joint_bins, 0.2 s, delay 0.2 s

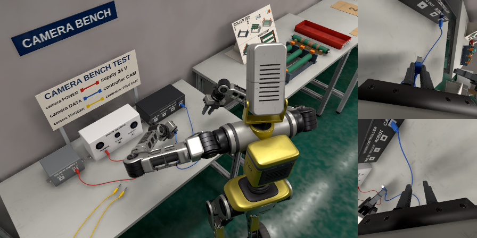R joints 53 7 -54 93 53 -93 64, 454 63 135, 13 37 -92, 2 -93 -37, 30. L joints 20 81 -45 115 98 -30 30, 417 268 88, 46 -56 -69, 10 -74 66, 15. Torso joints 427. Base. Camera -614 508 1281, 67 -18 -72, -29 -96 -4

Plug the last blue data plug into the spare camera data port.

131 143 121 142 117 116 128 69 128 137 129 117 114 118 134 0 128 128 128 128
